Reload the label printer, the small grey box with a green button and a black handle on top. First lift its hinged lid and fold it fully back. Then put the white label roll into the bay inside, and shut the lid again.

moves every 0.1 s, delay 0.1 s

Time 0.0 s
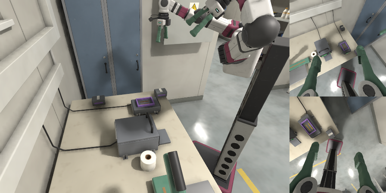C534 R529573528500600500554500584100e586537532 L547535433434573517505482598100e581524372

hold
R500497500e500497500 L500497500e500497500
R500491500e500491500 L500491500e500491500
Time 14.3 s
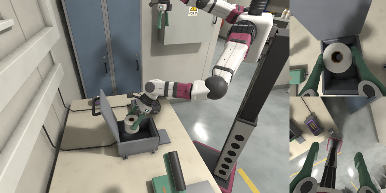C534 R529552527500600500554500584100e586516532 L482635396444581482469500595071e563573377

L500508500500501500500
L500517500
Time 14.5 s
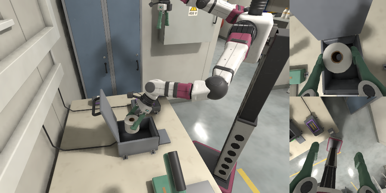C534 R529552527500600500554500584100e586516532 L482636396444581482469500595071e563574377

L500524500
L500528500
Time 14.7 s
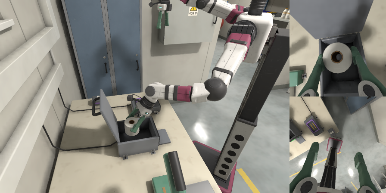C534 R529552528500600500554500584100e586516532 L482642396444581482470500595071e564578379

L501529501500501501500
L501527501
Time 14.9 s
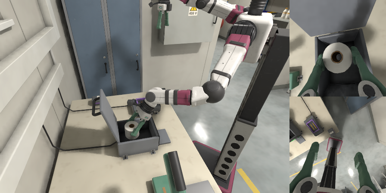C534 R529552528500600500554500584100e586516532 L482647396444581482470500595071e564580381

L501523500
L501517500
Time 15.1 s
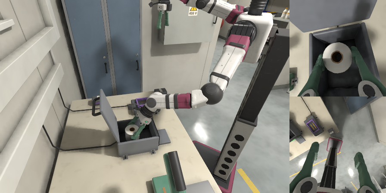C534 R529552528500600500554500584100e586516532 L482654396444581483470500596071e565586385

L501512501
L501510501
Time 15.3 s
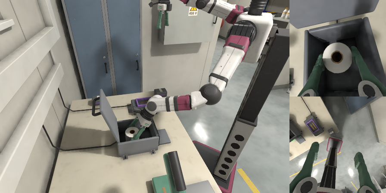C534 R529552528500600500554500584100e586516532 L482657396444581483471500596071e565587386

L501507500
L500505500500500500523
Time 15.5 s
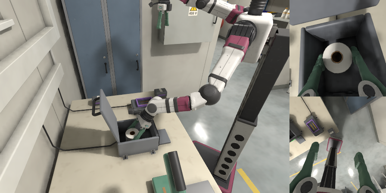C534 R529552528500600500554500584100e586516532 L482659396444581483471500596071e564588388

L500503500
hold
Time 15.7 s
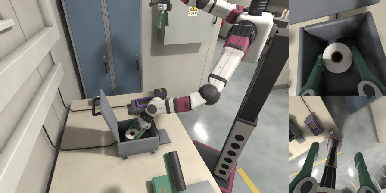C534 R530552528500600500554500584100e586516532 L482659396443581483471500596071e564588388

hold
hold
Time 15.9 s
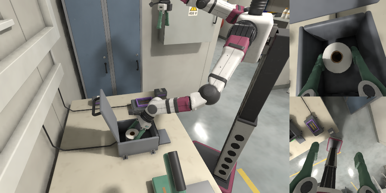C534 R530552528500600500554500584100e586516532 L482660396444581483471500596078e564588388

hold
L501500500
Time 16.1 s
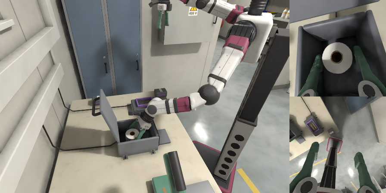C534 R529552528500600500554500584100e586516532 L482660396444581483471500596090e564589388

hold
hold
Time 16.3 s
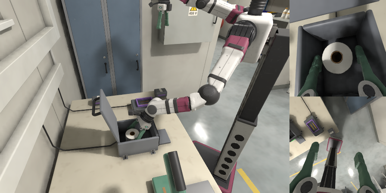C534 R529552528500600500554500584100e586516532 L482660396444581483471500596094e564589388

hold
hold
